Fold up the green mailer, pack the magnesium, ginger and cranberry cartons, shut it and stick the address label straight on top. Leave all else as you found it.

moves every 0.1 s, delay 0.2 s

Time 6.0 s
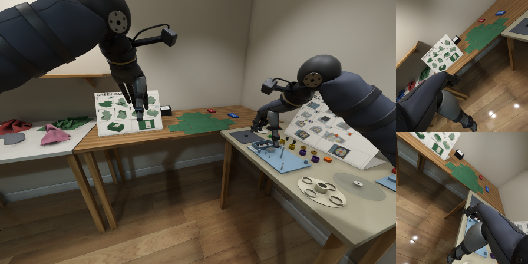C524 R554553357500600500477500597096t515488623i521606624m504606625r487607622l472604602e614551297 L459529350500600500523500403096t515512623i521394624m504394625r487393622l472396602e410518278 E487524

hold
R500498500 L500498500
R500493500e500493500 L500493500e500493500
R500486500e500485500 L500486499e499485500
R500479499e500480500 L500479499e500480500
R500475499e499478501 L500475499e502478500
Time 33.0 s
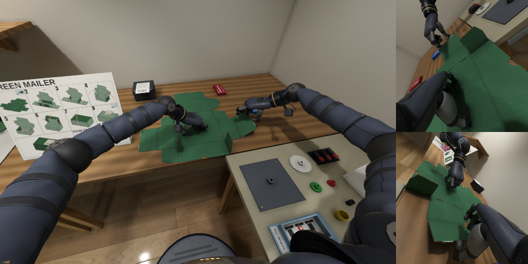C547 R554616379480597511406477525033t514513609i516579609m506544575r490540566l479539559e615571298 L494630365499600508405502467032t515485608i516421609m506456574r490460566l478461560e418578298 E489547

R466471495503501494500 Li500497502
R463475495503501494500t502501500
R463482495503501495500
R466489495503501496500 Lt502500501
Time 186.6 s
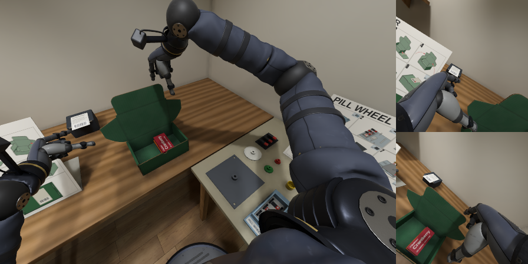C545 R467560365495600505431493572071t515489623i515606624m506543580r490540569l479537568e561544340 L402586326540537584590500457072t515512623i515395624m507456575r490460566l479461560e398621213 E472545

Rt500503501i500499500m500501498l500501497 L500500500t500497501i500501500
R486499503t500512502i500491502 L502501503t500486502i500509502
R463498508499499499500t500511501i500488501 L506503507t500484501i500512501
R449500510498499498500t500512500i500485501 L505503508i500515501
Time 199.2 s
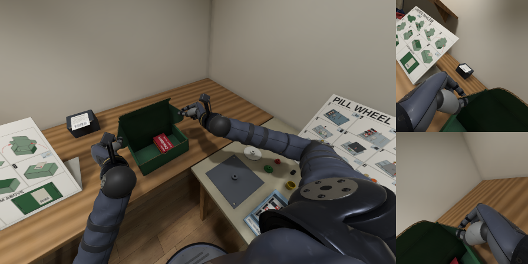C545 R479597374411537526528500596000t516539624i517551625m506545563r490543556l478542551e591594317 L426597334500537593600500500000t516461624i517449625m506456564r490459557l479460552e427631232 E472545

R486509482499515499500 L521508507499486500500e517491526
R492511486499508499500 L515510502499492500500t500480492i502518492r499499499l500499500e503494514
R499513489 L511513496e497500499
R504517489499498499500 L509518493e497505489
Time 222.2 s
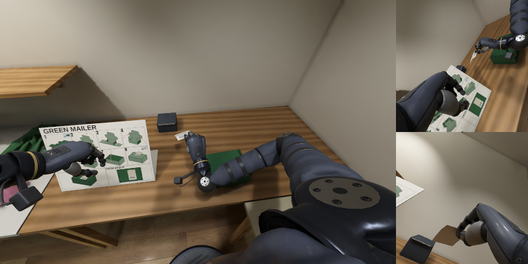C545 R485620356462535585499407537000t515538624i518549625m506545563r490543556l478541551e575595325 L423597305503598518456517412005t514467625i516438625m506456574r490460566l479461560e367574212 E472545

hold
R499502499
hold
Rt504512496
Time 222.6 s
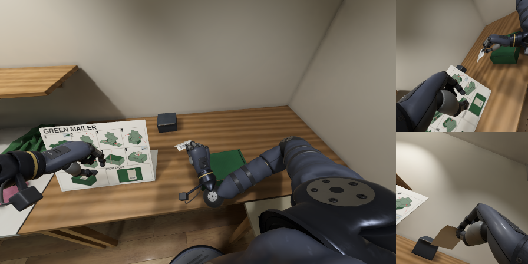C545 R487620346456534583500407538000t515538624i518549625m506545563r490543556l478541551e578597323 L423597305503598518456517412005t514467625i516438625m506456574r490460566l479461560e367574212 E472545

hold
R500500499
R500501499
hold
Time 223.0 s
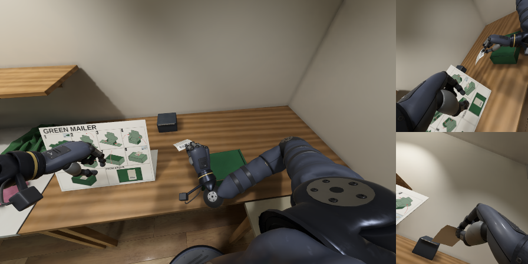C545 R487621346455534583499407538000t516538624i518549625m506545563r490543556l478541551e578597323 L423597305503598518456517412005t514467625i516438625m506456574r490460566l479461560e367574212 E472545

hold
hold
B499500495
B496500483
B492500465
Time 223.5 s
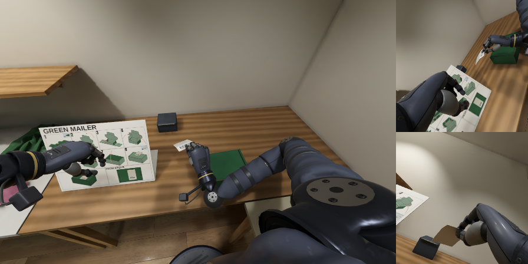C545 R487621345455534583499407538000t516538624i518549625m506545563r490543556l478541551e578597323 L423597305503598518456517412005t514467625i516438625m506456574r490460566l479461560e367574212 E472545

L502499500 B489501450
R503499499 L503499500 B486501440
B485501437
B486501441
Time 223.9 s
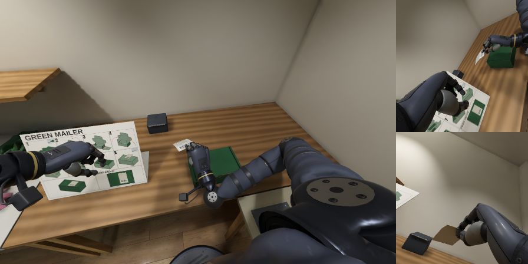C545 R487621345456534583499407538000t516538624i518549625m506545563r490543556l478541551e579597323 L423597305504598518456517412005t514467625i516438625m506456574r490460566l479461560e368574212 E472545

B489501450
B492500464
B495500481
hold
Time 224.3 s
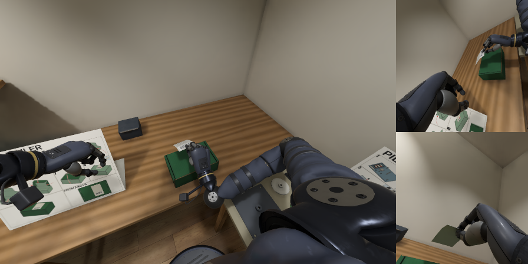C545 R487621345455534583499407538000t516538624i518549625m506545563r490543556l478541551e580597321 L423597305503598517456517412005t514467625i516438625m506456574r490460566l479461560e367575214 E472545

R498500500 L498500499
hold
hold
hold
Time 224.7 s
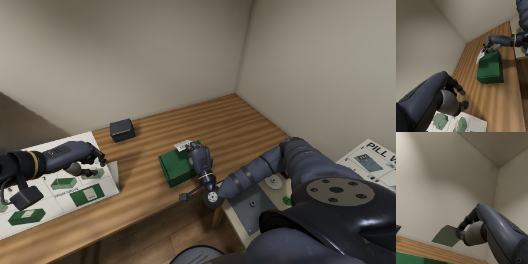C545 R487621345455534583499407538000t516538624i518549625m506545563r490543556l478541551e578597323 L423597305503598518456517412005t514467625i516438625m506456574r490460566l479461560e367574212 E472545

R500501500 L503502503500501500500
R498507498 L511514516500506499500
R497513498 L521526531501512498500
R498518499 L526532539501515497500
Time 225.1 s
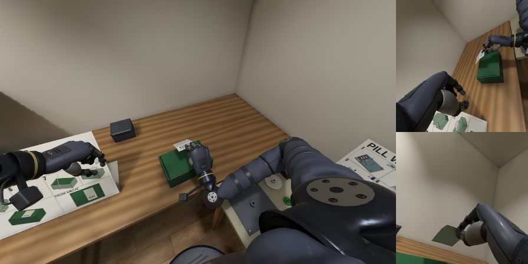C545 R487621345455534583499407538000t516539624i518549625m506545563r490543556l478541551e578598323 L423597305503598518456517412005t514467625i516438625m506456574r490460566l479461560e367575212 E472545

R500519500 L527533540501516498500
R502517498 L526532539501516498500
R502515496 L526531538502515497500
R502515494498500499500 L526532538502515497500
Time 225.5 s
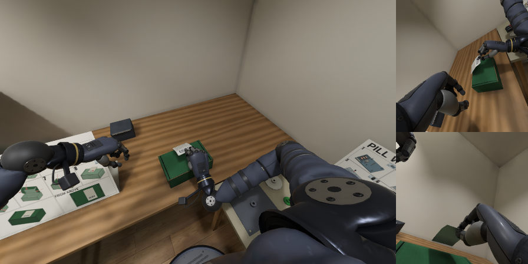C545 R486628344455534583499407538000t516539624i518549625m506545563r490543556l478541551e576601321 L434610320510598517439519423005t514467625i516438625m506456574r490460566l479461560e373584228 E472545

R503515494496500498500e499503498 L526532539501515498500
R504516494494500497500e501500499 L527532539501515498500
R504514495493500496500e502500499 L525529536502514498500
R502508496495500497500 L515518522502509499500
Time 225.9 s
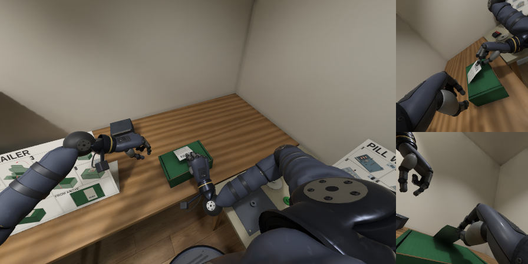C545 R487635342456537582498408540000t516539624i518549625m506545563r490543556l478541551e576604320 L445624338518597514424523440005t514467625i516438625m506456574r490460566l479461560e386592247 E472545

L504506507
hold
hold
R500500500
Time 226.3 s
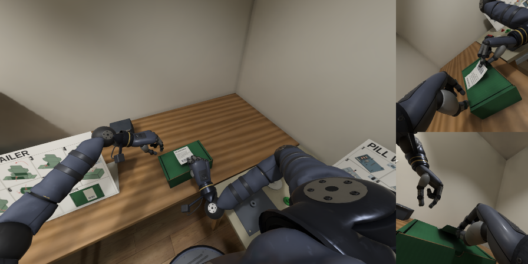C545 R488639341457544579495412546000t516539624i518549625m506545563r490543556l478541551e576604319 L453632348522597513416526451005t514467625i516438625m506456574r490460566l479461560e396595257 E472545

hold
R501500501
R501500501
hold
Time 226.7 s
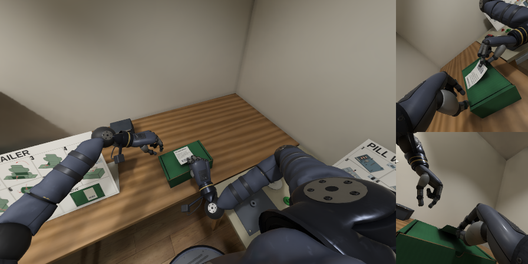C545 R488639341457544579495411546000t516539624i518549625m506545563r490543556l478541551e576604319 L452632348522597513417526451005t514467625i516438625m506456574r490460566l479461560e396595257 E472545

hold
hold
R500503500498500499500 L526504507498500503500
R500506499497500498500 L550509512496500506500
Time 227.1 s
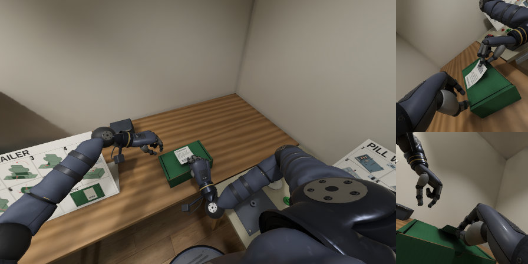C545 R488639341457544579495411546000t516539624i518549625m506545563r490543556l478541551e576604319 L452632348522597513417526451005t514467625i516438625m506456574r490460566l479461560e396595257 E472545

R501507500496500498500 L556511512496500507500
R501505501496500499500 L549513509496500507500e531493525
R500502500498500499500 L540514504497500506500
L530513501498500504500
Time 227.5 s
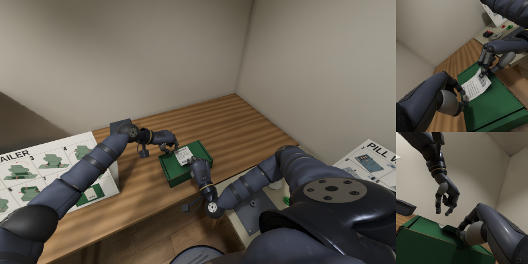C545 R488642341459549577493414550000t516539624i518549625m506545563r490543556l478541551e576604319 L471636352514599508415516450005t514467625i516438625m506456574r490460566l479461560e406594266 E472545

L517514498
L507514497
L501511498
L499508499
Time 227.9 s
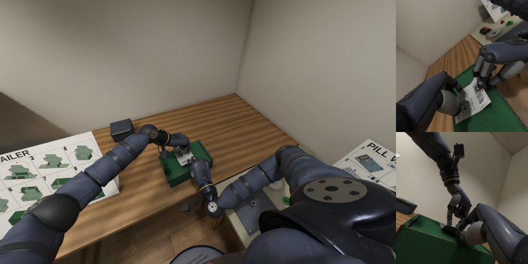C545 R488642341459550576492415551000t516539624i518549625m506545563r490543556l478541551e576604319 L482643352509599505414510450005t514467625i516438625m506456574r490460566l479461560e416593272 E472545

L499509500
hold
L500508500
L500508500500500500500
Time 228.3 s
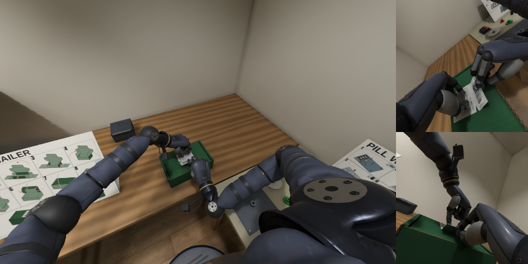C545 R489642342459550577492414551000t516538624i518549625m506545563r490543556l478541551e577604320 L482644352509599505414511450004t515466624i516438625m506456574r490460566l479461560e416595272 E472545

hold
Rt503509497i500496499
R499498500t501503499i500499500
R499497500t500499500i500501500
R500497500t500498500i500502501
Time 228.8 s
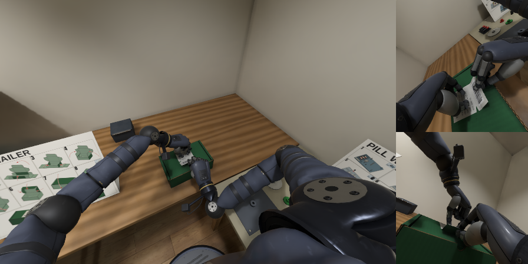C545 R489642341459550577492414551000t516538624i517549625m506545563r490543556l478541551e577604319 L482643352509599505414510450005t515467624i516438625m506456574r490460566l479461560e416594272 E472545

R501497499t501497500i500503501
R501497499t501497500i499506502
R501498499t501492499i498514501m500499505r500499504l500500503
R502498497t502492499m500498507l500499503
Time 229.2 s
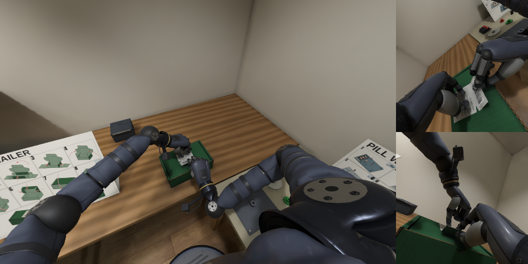C545 R488641341459550577492414551000t514534625i517550625m506545563r490543556l478541551e577603320 L482643352509599505414510450005t515467624i516438625m506456574r490460566l479461560e417594272 E472545

R503499495t502494499i499508499m500498507r500498506l501498506 Lt499501500
R504499491m500501504r500499503l500499504
R506499489m500501504l500500503 Lt497501500
R508498485t502501499m500500502r500500502l500500502 Lt495502500
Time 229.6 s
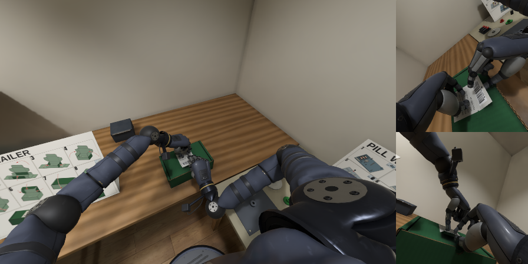C545 R489640341459549577492414551014t514524624i516562626m507543570r490541560l478540554e577603319 L482643352509599505414510450004t517466624i516438625m506456574r490460566l479461560e417594272 E472545

R513496483499500500500m500500502 Lt493504501
R528492490t501503499r500500502e522487497 Lt492506502
R544488501499502500500t500504499m500500501r500500502l501500501e534474498 L497507500t495502501i500504499
R550487515500506500500t498505499r500500502e536471496 Lt497496499i501511497m500500497r500500497l500500498
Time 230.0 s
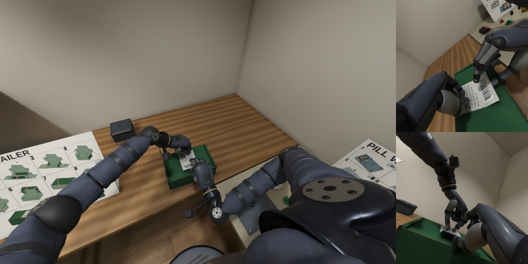C545 R491640336459549577492414551016t516522624i516563625m507543573r490541563l478540558e580604317 L483644352509599505414510450000t520462623i516439625m506456574r490460566l479461560e417595272 E472545

R545489523500510500500t496507499r500500502e529475495 Lt496508502i500499500m499500500r500500501l501500500
R528494517t495507499 Lt496512503i499497501m500500501r500500501l500500501
R510498507500503499500t495506500l500499501 Lt498510503i499495502l500500501
Lt500503501
